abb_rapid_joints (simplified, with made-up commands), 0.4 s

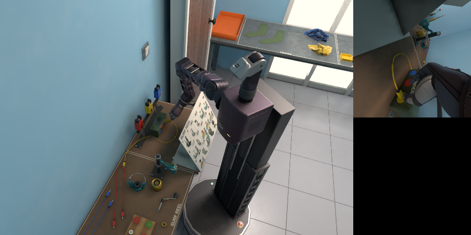R joints 16 82 -121 84 -93 -61 133, 136 -485 81, 34 -37 -86, 74 67 0, 15, tips 13 20 104, 12 58 105, 5 37 62, -9 33 56, -18 33 50. Torso joints 852. Base. Camera 685 534 1373, -33 -58 -74, -88 48 2
MoveAbsJ [16.1,82.3,-120.5,84.1,-92.5,-60.7,132.5], v10, fine, tool0;
g_MoveTo 14.7;
Set_thumb [12.7,20.1,104.3];
Set_index [12.3,58.2,105.3];
Set_middle [5.5,36.6,62.4];
Set_ring [-8.6,33.4,56.0];
Set_little [-18.4,32.7,50.2];
Set_torso [852.1];
Set_base [0.0,0.0,0.0];

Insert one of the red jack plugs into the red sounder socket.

MoveAbsJ [21.8,93.8,-115.4,98.6,-93.9,-48.4,122.5], v150, fine, tool0;
g_MoveTo 14.6;
Set_thumb [12.8,19.4,104.5];
Set_index [12.2,57.8,105.3];
Set_middle [5.4,36.8,62.5];
Set_ring [-8.7,33.4,55.9];
Set_little [-17.9,33.1,49.8];
